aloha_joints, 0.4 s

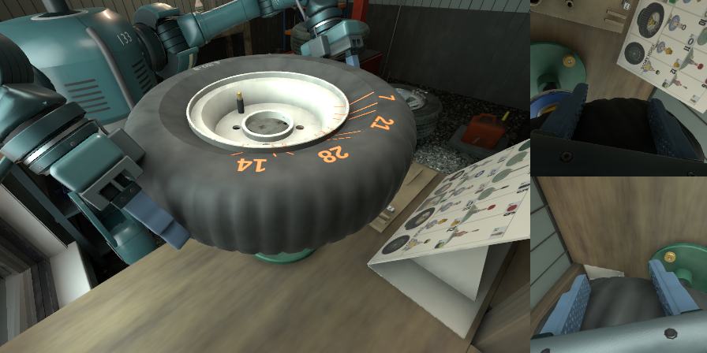R joints 104 54 -86 112 -94 77 -25, 505 -185 297, 45 19 -87, -89 13 -43, 63. L joints 114 56 -100 99 -84 67 -56, 555 235 307, 46 -24 -85, 86 -12 50, 64. Torso joints 435. Base. Camera 713 -259 526, -45 60 -66, 83 56 -6
[1.987, 0.971, -1.752, 1.731, -1.471, 1.170, -0.983, 0.58, 1.809, 0.941, -1.497, 1.954, -1.646, 1.350, -0.435, 0.57, 0.435, 0.000, 0.000, 0.000]

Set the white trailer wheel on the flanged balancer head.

[1.957, 1.108, -1.788, 1.814, -1.485, 1.097, -1.026, 0.57, 1.752, 0.829, -1.521, 2.042, -1.769, 1.282, -0.231, 0.57, 0.437, 0.000, 0.000, 0.000]
